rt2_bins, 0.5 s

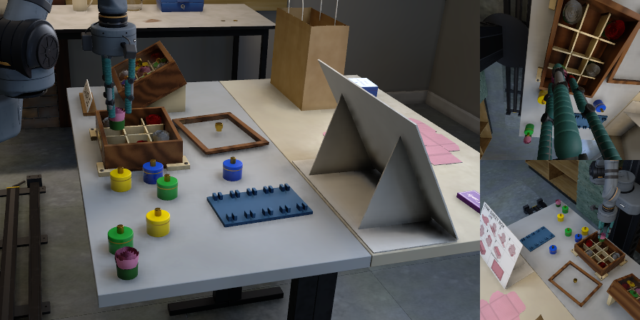R 363 161 931, 0 -1 -100, 51 86 -1, 38. Base. Camera 231 -1197 1435, 28 86 -42, 96 -29 5

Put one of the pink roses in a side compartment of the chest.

0 125 135 129 128 129 131 184 128 128 128
